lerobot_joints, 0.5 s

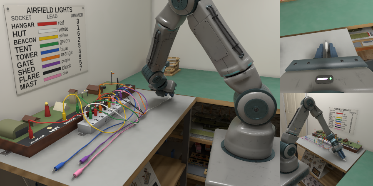R joints -4 30 -30 126 -70 39 -40, 400 -322 31, -14 -77 -62, -98 18 1, 21. Torso joints 391. Base. Camera 138 847 426, 31 -90 -31, -94 -33 0
{"j1.pos": -3.5, "j2.pos": 30.5, "j3.pos": -29.9, "j4.pos": 125.6, "j5.pos": -70.1, "j6.pos": 38.8, "j7.pos": -40.3, "grip.pos": 19, "t1.pos": 391.5, "forward.pos": 0.0, "left.pos": 0.0, "turn_left.pos": 0.0}

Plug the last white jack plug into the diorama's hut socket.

{"j1.pos": -2.7, "j2.pos": 33.6, "j3.pos": -30.3, "j4.pos": 125.2, "j5.pos": -72.0, "j6.pos": 36.6, "j7.pos": -37.2, "grip.pos": 19, "t1.pos": 391.5, "forward.pos": 0.0, "left.pos": 0.0, "turn_left.pos": 0.0}
